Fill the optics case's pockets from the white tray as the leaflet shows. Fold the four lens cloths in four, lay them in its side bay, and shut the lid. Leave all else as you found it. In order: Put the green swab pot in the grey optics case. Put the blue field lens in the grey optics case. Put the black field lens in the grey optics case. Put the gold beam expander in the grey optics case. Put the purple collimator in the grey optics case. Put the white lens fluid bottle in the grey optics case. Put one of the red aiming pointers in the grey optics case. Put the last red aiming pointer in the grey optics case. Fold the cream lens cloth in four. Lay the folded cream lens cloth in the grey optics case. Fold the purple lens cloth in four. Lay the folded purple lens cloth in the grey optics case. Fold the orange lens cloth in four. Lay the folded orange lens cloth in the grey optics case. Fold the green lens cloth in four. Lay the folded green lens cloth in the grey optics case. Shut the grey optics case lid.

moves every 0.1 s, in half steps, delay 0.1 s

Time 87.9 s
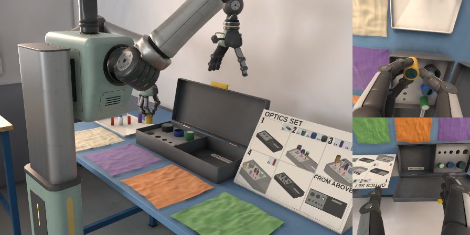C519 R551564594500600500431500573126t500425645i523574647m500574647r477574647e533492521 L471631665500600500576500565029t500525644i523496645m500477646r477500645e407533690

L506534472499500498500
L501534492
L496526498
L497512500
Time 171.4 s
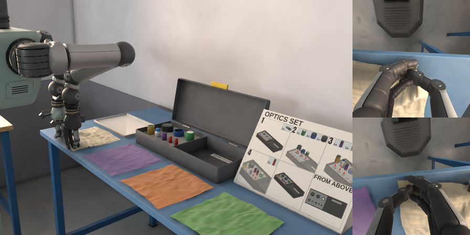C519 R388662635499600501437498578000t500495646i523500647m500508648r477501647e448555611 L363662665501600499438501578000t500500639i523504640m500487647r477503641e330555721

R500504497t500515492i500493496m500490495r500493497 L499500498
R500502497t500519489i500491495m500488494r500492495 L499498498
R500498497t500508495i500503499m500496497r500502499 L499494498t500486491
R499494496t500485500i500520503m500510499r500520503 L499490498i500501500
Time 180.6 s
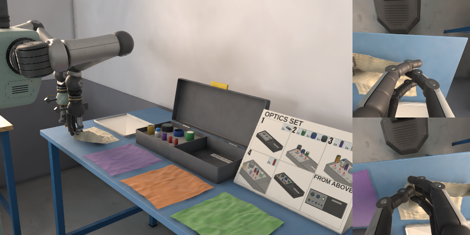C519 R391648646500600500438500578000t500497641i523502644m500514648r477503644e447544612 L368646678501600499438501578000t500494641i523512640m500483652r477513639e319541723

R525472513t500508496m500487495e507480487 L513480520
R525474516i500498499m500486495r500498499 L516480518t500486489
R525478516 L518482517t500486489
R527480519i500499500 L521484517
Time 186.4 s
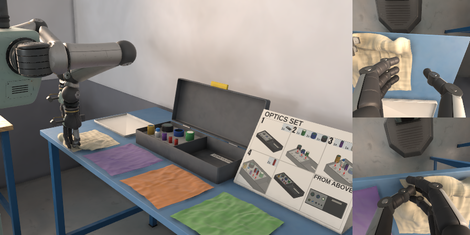C519 R389660632500600500438500578000t500498642i523499644m500514648r477499643e449554610 L372645674500600499438501578052t500536645i523466647m500466646r477466646e326541721

L545524496
L542524495
L532526496
L519528498
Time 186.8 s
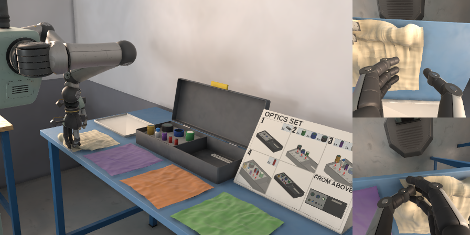C519 R389660631500600500438500578000t500498642i523499644m500514648r477499643e449554610 L382651674500600499438501578052t500536645i523466647m500466646r477466646e335545718

L509528498e518516491
L504528499
L503524498
L500520497
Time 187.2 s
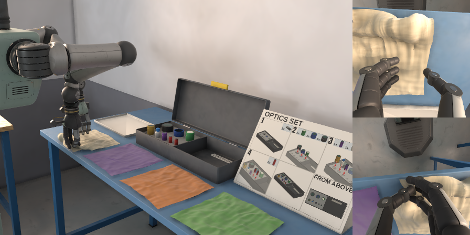C519 R389660631500600500437500578000t500498642i523499644m500514648r477499643e449554610 L385658674500600499438501578052t500536645i523466647m500466646r477466646e339550717

L499516498501500502500
L499512498
L500508497
L500504497
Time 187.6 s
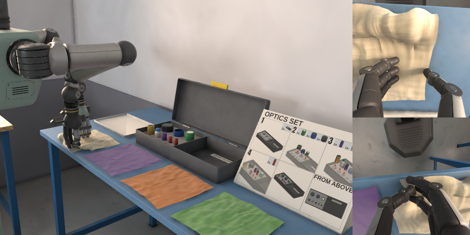C519 R389660631500600500438500578000t500498642i523499644m500514648r477499643e449554610 L385662674499600500438500578052t500536645i523466647m500466646r477466646e340552716

hold
hold
R502498499 L502502503
R503498500 L505502509i500499500m500499501r500499501
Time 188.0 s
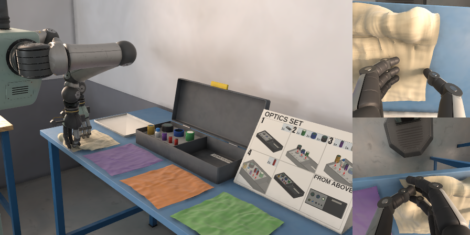C519 R389660631500600500438500578000t500498642i523499644m500514648r477499643e449554610 L385662674500600500438500578052t500536645i523466646m500466646r477466646e340552717

R502500503 L507502512
R502500503 L505502514m500499501
R504498502 L505504514
R504498502 L505504514
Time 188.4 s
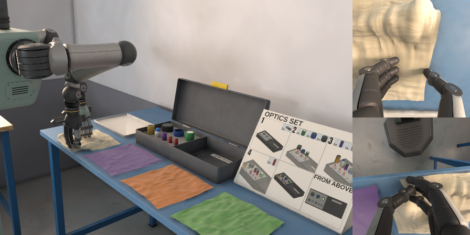C519 R390660632500600500437500578000t500498642i523499644m500514648r477499643e449554609 L387662676500600499438501578053t500536645i523466646m500465647r477465647e339552717

Re502496499 L505504514
R501500502 L505504514
R502500503 L504504515r500501500
R503500500 L504504515
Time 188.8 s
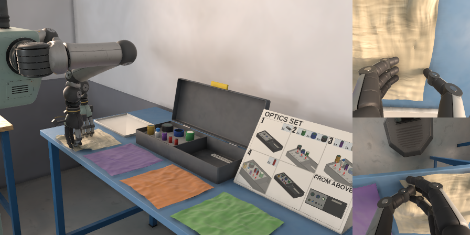C519 R391660633500600500438500578000t500498642i523499644m500514648r477499643e449553609 L389662679500600499438501578053t500536645i523466646m500465647r477465647e338551717

R503498500 L504504515
R503498500 L505504514
R504498502 L505504514
L504504512r500502500
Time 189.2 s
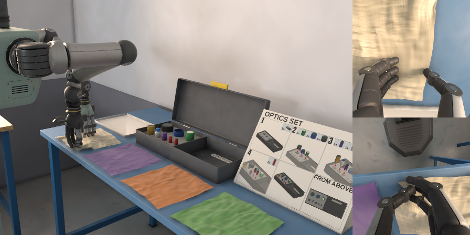C519 R391660633500600500437500578000t500498642i523499643m500514648r477499644e450553609 L390662682500600499438501578053t500536645i523466646m500465647r477465647e338551717

L502504509
R500500500 Lm500501500
hold
hold
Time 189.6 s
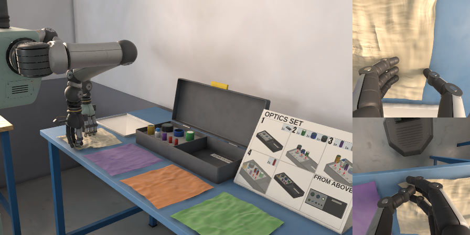C519 R392660634500600500437500578000t500498642i523499643m500514648r477500644e450553609 L391662683500600499438501579053t500536645i523466646m500465647r477465647e338551717

L497496502t500501501
L496488501
L499478498
L495472494r500499500
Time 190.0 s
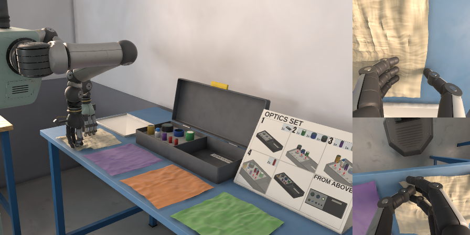C519 R392660634500600500437500578000t500498642i523499643m500514648r477499643e450553609 L390661683500600499438500578053t500536645i523466646m500466647r477466647e338550718

L483478481t500499499r500499500
L470490470
L462496467e492496503
L458498462e494498502
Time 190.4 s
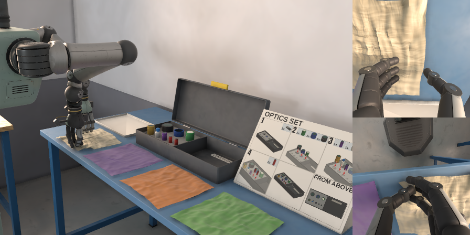C519 R392660634500600500437500578000t500498642i523499643m500514648r477499643e450553609 L387657680500600500438500578052t500536645i523466646m500466647r477466647e336548718

L457498460e494504502
Re500496497 L457498460e497502502
L459498461
L459500461
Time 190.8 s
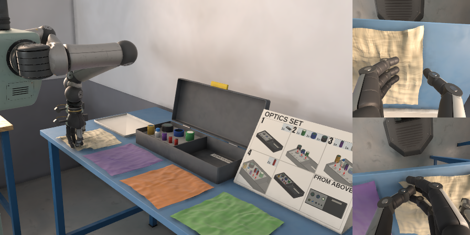C519 R392660634500600500438500578000t500498642i523499643m500514648r477499643e450553609 L377657671500600500438500578052t500536645i523466646m500466647r477466647e335548719

L466506468
R500498497 L477510477
L487514487
L496516495
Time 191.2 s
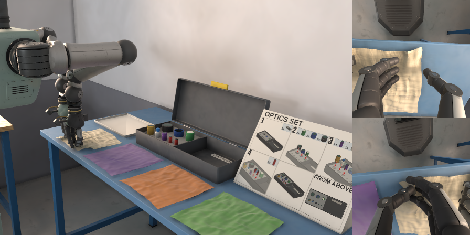C519 R392660634500600500438500578000t500498642i523499643m500514648r477499643e450553609 L370659665500600500438500578052t500536644i523466646m500466647r477466647e336551718

L499516498
L499514498
L500508497
L500504497
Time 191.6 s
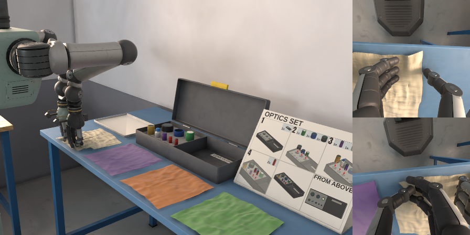C519 R392660634500600500438500578000t500498642i523499643m500514648r477499643e450553609 L370662665500600500438500578052t500536644i523466646m500466647r477466646e336553718

Lm500499500
hold
hold
Lm500500501r500500501
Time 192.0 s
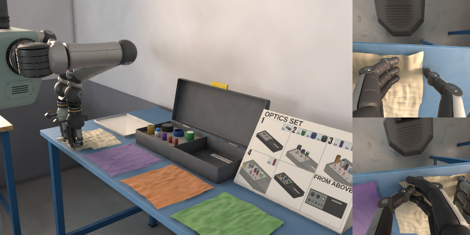C519 R392660634500600500437500578000t500498642i523499643m500514648r477499643e450553609 L370662665500600499438501578051t500536644i523466646m500467646r477467646e336554718

Lt500496500i500502500m500502500r500502500
Lt500499500i500501500m500501500r500501500
Lt500497500i500504500m500503500r500503500
Li500501500m500502500r500502500
Lt500494499i500503500m500503500r500503500
Lt500491499i500504500m500505500r500505500
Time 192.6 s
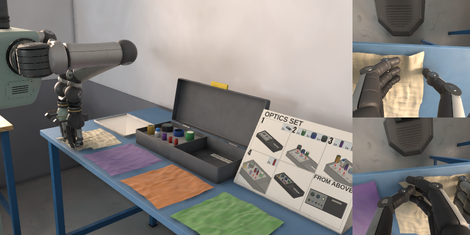C519 R392660634500600500438500578000t500498642i523499643m500514648r477499643e450553609 L370662665500600499438501578046t500532644i523468646m500469646r477469646e336554718

L499504498
Li500504500m500504500r500504500
Lt500502501i500500501m500500501r500500501
Lt500501501
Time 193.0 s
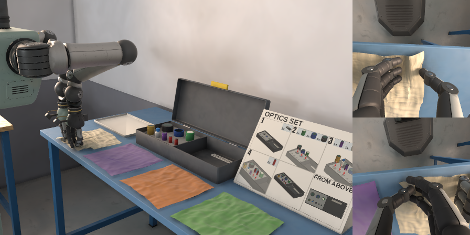C519 R392660634500600500438500578000t500498642i523499643m500514648r477499643e450553609 L371662665500600499438501578037t500527644i523471646m500472646r477472646e336554718

Lt500497500i500502500m500502500r500502500
Lt500493498i500504499m500504499r500504499
Lt500492498m500505499r500505499
Lt500493499i500504500
L499502498i500503500m500503500r500503500
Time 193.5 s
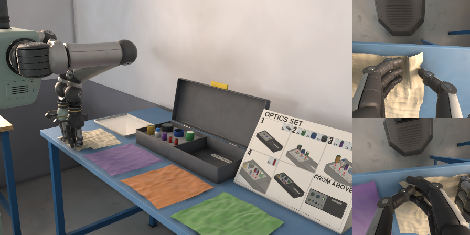C519 R392660634500600500438500578000t500498642i523499643m500514648r477499643e450553609 L371662665500600499438501578028t500521643i523474645m500476646r477475645e336554718

Lt500496499i500503500m500503500r500503500
Li500503500m500504500r500504500
Lt500497499i500503500
Li500503500m500503500r500503500
Lt500498500
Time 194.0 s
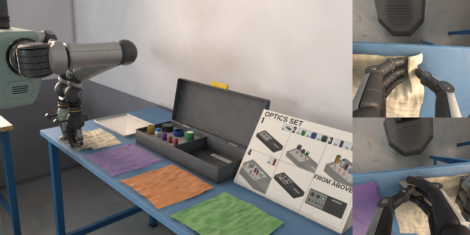C519 R392660634500600500438500578000t500498642i523499643m500514648r477499643e450553609 L371662665500600499438501578019t500516642i523478645m500479645r477479645e337554718

Lt500498500i500503500m500502500r500502500
L499502498t500498500m500502500r500502500
Lt500498500m500503500r500503500
Lt500498500i500502500
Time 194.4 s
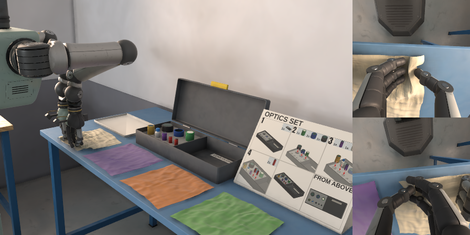C519 R392660634500600500437500578000t500498642i523499643m500514648r477499643e450553609 L371662664500600499438500578016t500514642i523480645m500481645r477481645e337554718

Lt500498500i500502500
Li500503500m500503500r500502500
Lt500498500r500502500
L497502500r500503500
Rm500484494 Lt500498500i500503500m500503500
L497502500r500503500
Li500503500
Lt500498500m500503500r500502500
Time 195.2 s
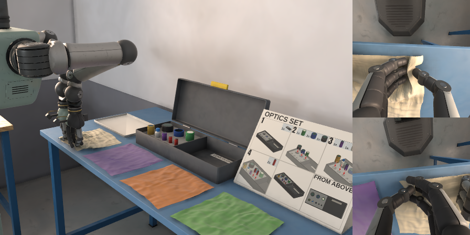C519 R392660634500600500438500578000t500498642i523499643m500514648r477499643e450553609 L371662664500600499438501578008t500510642i523483646m500484646r477485645e337554718

Li500503500r500502500
hold
Lt500498500i500504499m500504499r500502500
hold
Li500504499r500502500
Lt500499500
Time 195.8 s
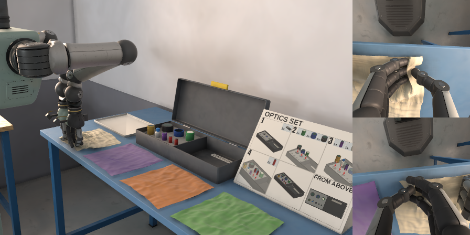C519 R392660634500600500438500578000t500498642i523499643m500514648r477499643e450553609 L371662664500600499438501578005t500508642i523486645m500485646r477487645e337554718

Lt500499500i500502500m500504500r500502500
hold
Lt500498500
Li500501500m500504499r500502500
hold
Li500502500m500505499r500502499
Lt500498499
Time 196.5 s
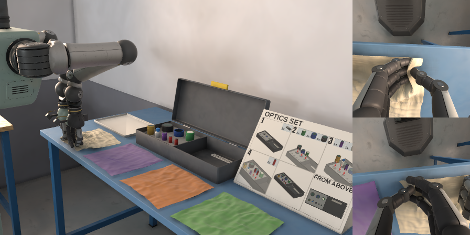C519 R392660634500600500438500578000t500498642i523499643m500514648r477499643e450553609 L371662664500600499438501578003t500507642i523488645m500486646r477489646e337554718

L497500500r500502499
L497498500
L497498500m500505499
L497496500r500501500
hold
Li500501500
